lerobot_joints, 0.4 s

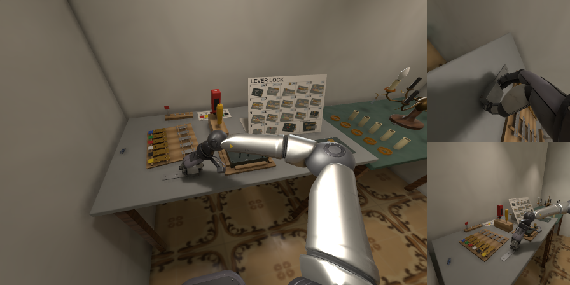R joints 104 40 71 100 115 42 134, 497 7 838, 21 1 -98, -2 100 0, 41, tips 13 13 104, 19 67 105, 5 66 105, -9 34 52. Torso joints 650. Base. Camera 133 -16 1328, 72 -13 -68, -17 -98 0
{"j1.pos": 103.8, "j2.pos": 39.9, "j3.pos": 70.9, "j4.pos": 100.5, "j5.pos": 115.3, "j6.pos": 42.2, "j7.pos": 134.0, "grip.pos": 50, "thumb_x.pos": 12.7, "thumb_y.pos": 13.3, "thumb_z.pos": 104.5, "index_x.pos": 19.0, "index_y.pos": 66.6, "index_z.pos": 105.3, "middle_x.pos": 4.7, "middle_y.pos": 66.5, "middle_z.pos": 105.1, "ring_x.pos": -8.6, "ring_y.pos": 34.0, "ring_z.pos": 52.1, "t1.pos": 649.5, "forward.pos": 0.0, "left.pos": 0.0, "turn_left.pos": 0.0}

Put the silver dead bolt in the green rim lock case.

{"j1.pos": 105.2, "j2.pos": 40.1, "j3.pos": 71.6, "j4.pos": 100.7, "j5.pos": 116.2, "j6.pos": 43.6, "j7.pos": 134.3, "grip.pos": 32, "thumb_x.pos": 16.6, "thumb_y.pos": 50.8, "thumb_z.pos": 90.5, "index_x.pos": 17.7, "index_y.pos": 45.5, "index_z.pos": 100.3, "middle_x.pos": 4.4, "middle_y.pos": 45.6, "middle_z.pos": 98.1, "ring_x.pos": -8.6, "ring_y.pos": 34.5, "ring_z.pos": 48.6, "t1.pos": 649.6, "forward.pos": 0.0, "left.pos": 0.0, "turn_left.pos": 0.0}
